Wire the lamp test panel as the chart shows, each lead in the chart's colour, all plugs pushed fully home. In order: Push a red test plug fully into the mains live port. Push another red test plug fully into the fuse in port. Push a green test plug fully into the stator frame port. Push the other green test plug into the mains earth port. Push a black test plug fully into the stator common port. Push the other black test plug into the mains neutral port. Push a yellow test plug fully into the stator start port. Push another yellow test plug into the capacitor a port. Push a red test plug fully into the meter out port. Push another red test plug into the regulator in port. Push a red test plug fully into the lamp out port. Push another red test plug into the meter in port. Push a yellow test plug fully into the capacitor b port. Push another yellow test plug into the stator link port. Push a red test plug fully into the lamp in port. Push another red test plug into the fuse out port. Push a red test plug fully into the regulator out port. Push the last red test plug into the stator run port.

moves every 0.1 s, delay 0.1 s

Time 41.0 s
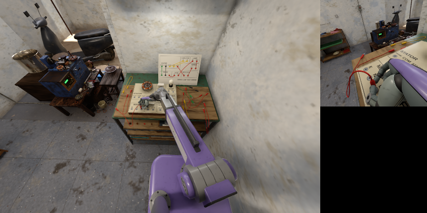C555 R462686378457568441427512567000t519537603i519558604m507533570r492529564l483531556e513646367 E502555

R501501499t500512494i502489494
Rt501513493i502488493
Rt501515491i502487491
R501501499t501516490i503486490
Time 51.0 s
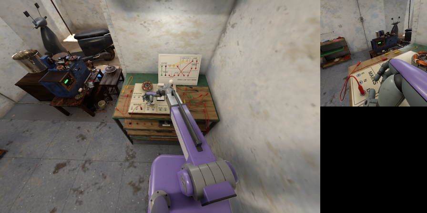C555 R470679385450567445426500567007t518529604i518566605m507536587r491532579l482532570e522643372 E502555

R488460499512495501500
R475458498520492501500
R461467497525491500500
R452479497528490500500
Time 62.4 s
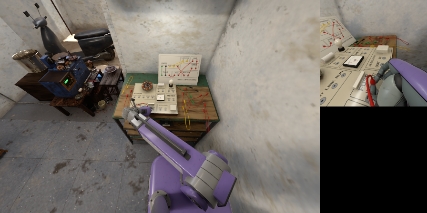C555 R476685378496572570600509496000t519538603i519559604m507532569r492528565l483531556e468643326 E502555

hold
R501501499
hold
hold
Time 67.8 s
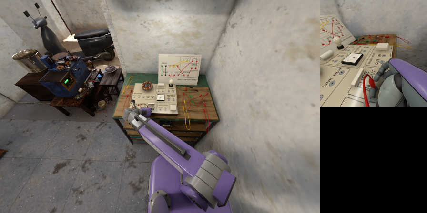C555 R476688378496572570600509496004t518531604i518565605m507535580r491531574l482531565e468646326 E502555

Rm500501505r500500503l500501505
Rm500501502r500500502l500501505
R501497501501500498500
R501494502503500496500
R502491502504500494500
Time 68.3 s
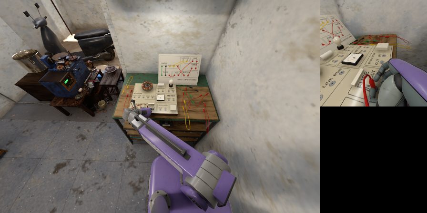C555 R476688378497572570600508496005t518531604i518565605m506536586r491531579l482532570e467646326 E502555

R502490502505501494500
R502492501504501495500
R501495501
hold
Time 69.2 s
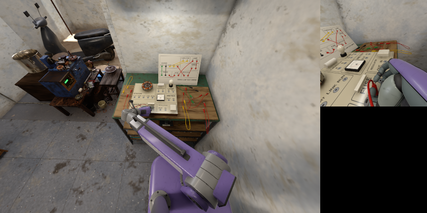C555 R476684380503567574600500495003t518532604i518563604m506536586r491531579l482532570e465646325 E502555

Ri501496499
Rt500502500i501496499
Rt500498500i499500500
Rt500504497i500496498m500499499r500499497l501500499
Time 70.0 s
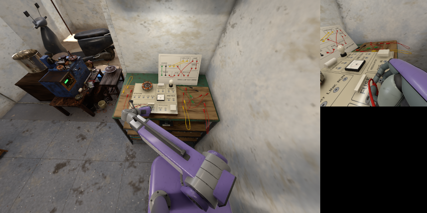C555 R476684380503567574600500496000t518536603i520557603m506535584r491531576l482532567e465646325 E502555

Rt501517489i499486490m500499496r500499496
Rt502519487i501485489m500499496r500499496l501500496
Rm501499496r500499496l500499496
Rt502519487m501499496r500499496l500499496
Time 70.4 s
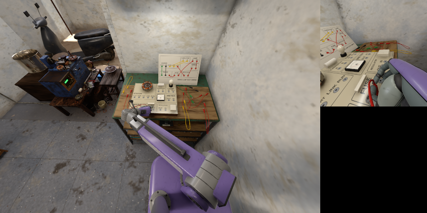C555 R476684380503567574600500495000t518537604i520555602m506533579r491530572l484531563e465646325 E502555

R500502499m500499496r500499496l500500497
R501505499m500499496r500500496
R501507499m500500496r500500496
R501509498
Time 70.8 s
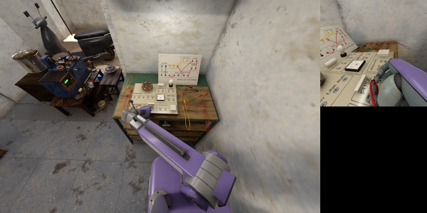C555 R476684380504567574600500495000t519538603i520555602m507532574r492528567l483531558e465647325 E502555

R500511498t501518489m500501498r500500497
R500512499
R500512499
hold
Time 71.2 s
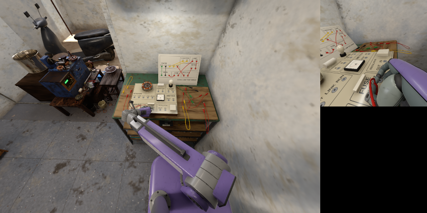C555 R476685380504567574600500495000t521538602i520555602m507532571r492528566l483531557e465648325 E502555

R499511499
hold
hold
R499512499
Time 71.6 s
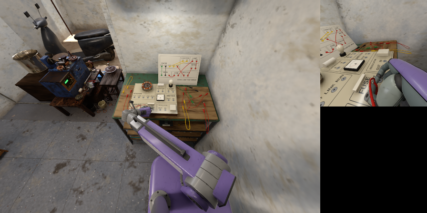C555 R476685380504567574600500496000t522538602i520555601m507533570r492528565l483531557e465648326 E502555

hold
R499513499
hold
R499514499
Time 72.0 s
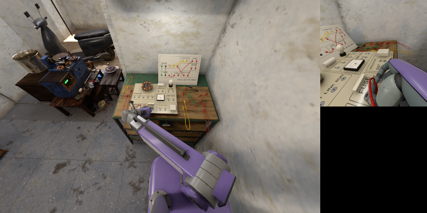C555 R473686377504567574600500496000t523538602i520555601m507533570r492528565l483531557e462649323 E502555

hold
hold
R500500501500500500500
hold
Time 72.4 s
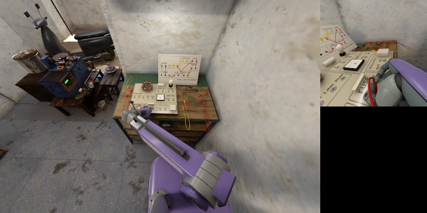C555 R473686377503567574600500496000t524538602i520555601m507533570r492528565l483531557e462649323 E502555

hold
hold
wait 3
R501504500
Rt500517489
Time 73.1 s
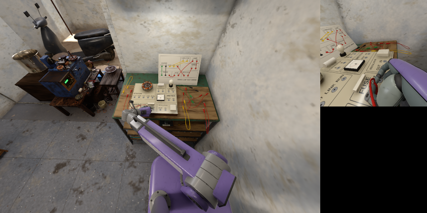C555 R477685379504567574600499496000t522539603i520555602m507533570r492528565l483531557e465647325 E502555

Rt499512493i502490493m500500503r500501501l500500502
Rt498501499i500501500m500501505r500501505l500500509
Rt497495500i498508503m499503514r500501506l499501509
Rt497493501i498510503r499502510l499501511
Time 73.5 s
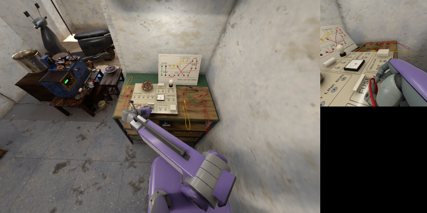C555 R477685379504567574600499496000t522538603i520556602m507533573r492529568l483531559e465648325 E502555

Rt496492502i498509503m499503509
Rt495494502i499504501m500501503r500501503
Rt498499500i500501500m500501502r500501501l500501502
Rt499500500
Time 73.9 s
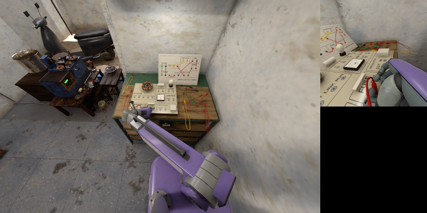C555 R477686379504567574600499495006t518530604i518566605m506536585r491531578l482532569e466648325 E502555

R500499498
R500496495
R501491489
R500487482
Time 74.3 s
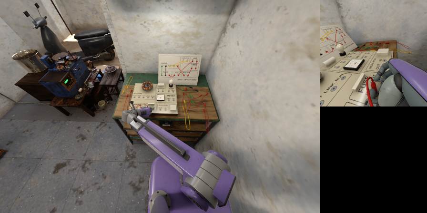C555 R477685379504567574600499496007t517529604i518566605m506537586r491532578l481532570e465648324 E502555

R498484474
R495484471
R497489480
R499495492
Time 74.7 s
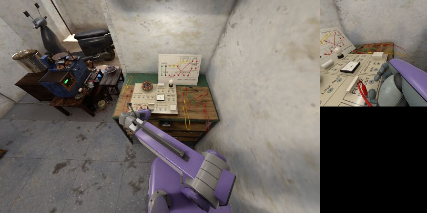C555 R476680369503567574600500496007t517529604i518566605m506537586r491532578l481532570e466643316 E502555

hold
hold
hold
hold
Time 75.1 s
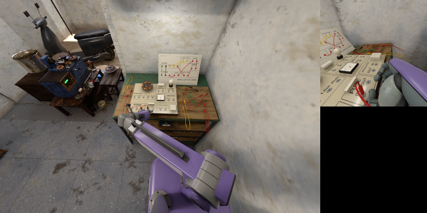C555 R475679367504567574600499496007t517529604i518566605m506537586r491532578l481532570e465642315 E502555

R501500500
hold
hold
hold
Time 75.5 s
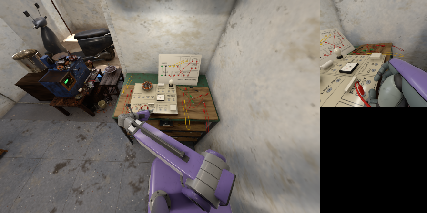C555 R475679367504567574600499496007t517529604i518566605m506537586r491532578l481532570e465642315 E502555

R502508514
R504515527t501502500i500499500
R504516529t501503499i500498499m500499499r500499499l501500500
R503512521t501501500i500499500m500500501r500499500l501500501
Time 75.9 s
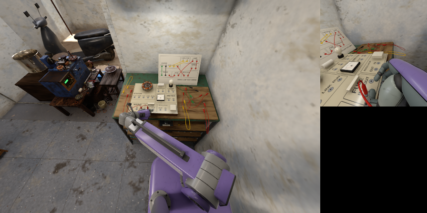C555 R476682373504567574600499495006t517530604i518565605m506537586r491532578l481532570e465645319 E502555

R502508513m500500501
R501504507
R501501503r500500499
hold
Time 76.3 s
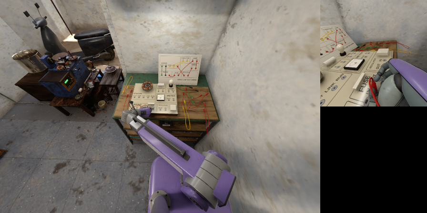C555 R476686379504567574600499496004t518531604i518565605m506536587r491531579l482532571e465648325 E502555

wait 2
R501500500
hold
R502499501
R503499501
R503499501501500501500
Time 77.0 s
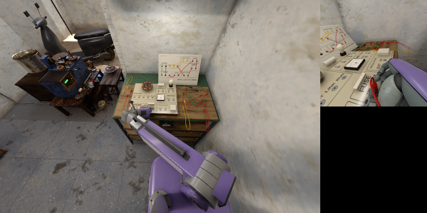C555 R476686380504567574600499496004t518531604i518565605m506536587r491531579l482532571e465648325 E502555

R503499501
hold
hold
R501499500t499502500i500498500
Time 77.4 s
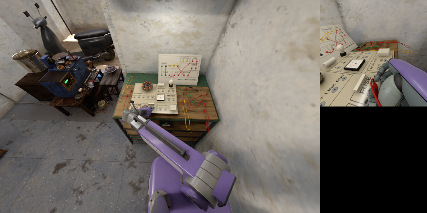C555 R477686380503567574600500496005t518531604i518565605m506536587r491531579l482532571e466648325 E502555

Rt500505499i501495499
hold
Rt500503500i501495499
Rt500498500i501495499
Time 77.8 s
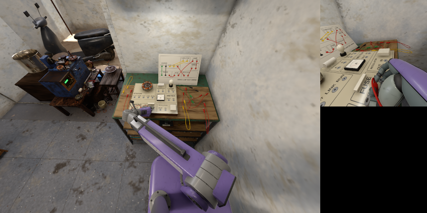C555 R477686380503567574600500496000t518534604i519560604m506536587r491531579l482532571e466648325 E502555

hold
Rt500499499i499500500
Rt501508496i501494496m500499498r500499497l501500499
Rt501514494i502489493m500498496r500499496l501499496
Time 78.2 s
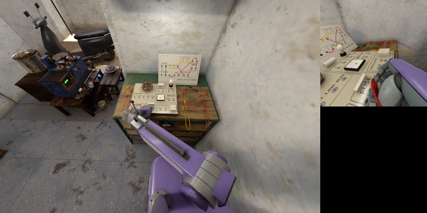C555 R477686380503567574600500496000t518532604i519557604m506536587r491531579l482532571e466648325 E502555

Ri502490494m500498496r500499496l502499496
Rm500498496r500499496l502499496
Rt501509496i502492495m500498496r500499496l502500496
Rt501511495i502491494m500498496r500499496l501499496
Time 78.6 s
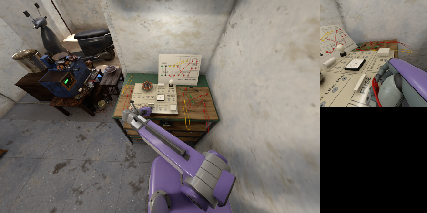C555 R477686380503567574600500496000t518536603i519555603m506534583r491530575l483531566e466648325 E502555

Rt501509495i501491494m500499496r500499496l501499496
Rt500508496m500499496r500499496l500499496
Rm500499496r500499496
R501500499m500499496r500499496
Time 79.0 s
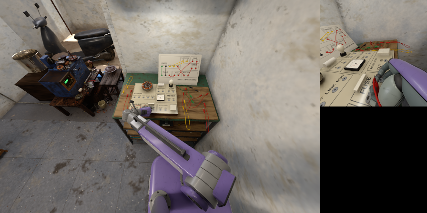C555 R477686380503567574600500496000t518537604i519556603m507532578r492529571l484530561e466648325 E502555

R500502499t500509495i502490494m500499496r500499496l500501499
R500505498m500500497r500500496
R500507498t500511493i502489492m500500497l501501499
R500509498t500513492i502487491m500501498r500500497
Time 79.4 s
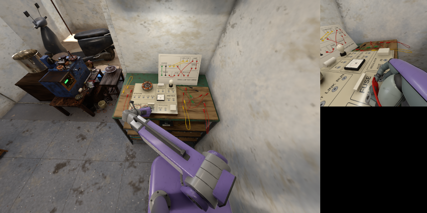C555 R477686380503566575600500496000t519537604i520556603m507531573r492528566l483530558e466648325 E502555

R500510499t500515491i502486490m500501498r500500497
R500510498t500516491i503485490
Rt499517490i503484488r500501498
R500507498
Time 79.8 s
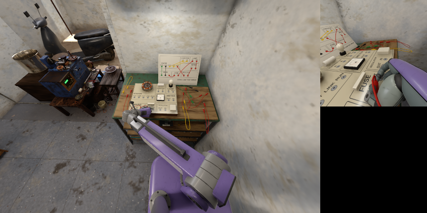C555 R476688380503567574600500496000t522538602i520555602m507532570r492528565l484531557e465650326 E502555

R500507499r500501498
hold
R500506497
R499506495
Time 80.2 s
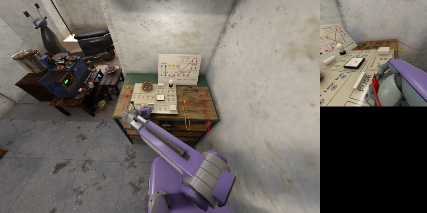C555 R476688380503567574600500496000t522538602i520555601m507532570r492529565l484531557e465650326 E502555

R499506496
hold
R500506497
hold
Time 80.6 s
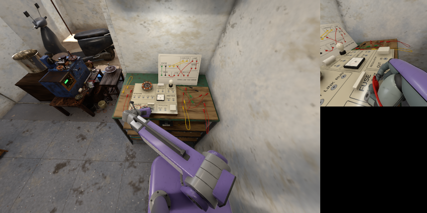C555 R476688380503567574600500496000t522538603i520554601m507532570r492529565l484531557e465650326 E502555

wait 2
Rt500517490i503486491
Rt498512493i501491495m500501504r499500502l500500502
R499505496t498502498i499502501m500502507r499501507l500501508
Rt497494501i498510504m500503515r499500508l500500510
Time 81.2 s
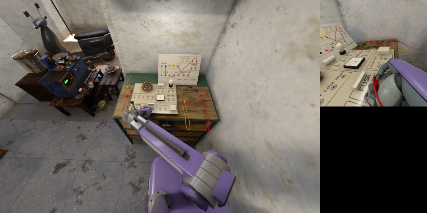C555 R476688380503567574600500496000t523538603i520554601m507533572r492529566l483531558e465650326 E502555

Rt496494500i498511504m500502511r499502510l499501511
Rt496493501i498509503l499501507
Rt496496500i499503501m500501503r500501503
Rt498499500r500501501l500501502
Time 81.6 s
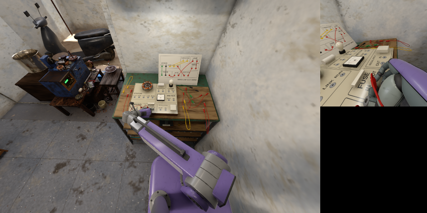C555 R476689379503567574600500496003t519532604i518565605m507535585r491531577l482531568e465651325 E502555

Rt499499500i500500499l500501502
R501498498
R501496495
R501491489
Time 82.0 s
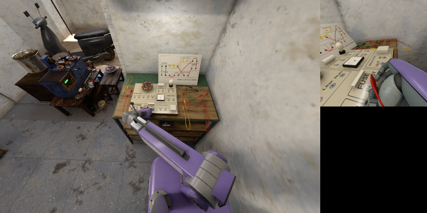C555 R476689379503567574600500496006t517530604i518566605m507536586r491532579l482532570e465651325 E502555

R500487483
R497484475
R495484471
R497488479
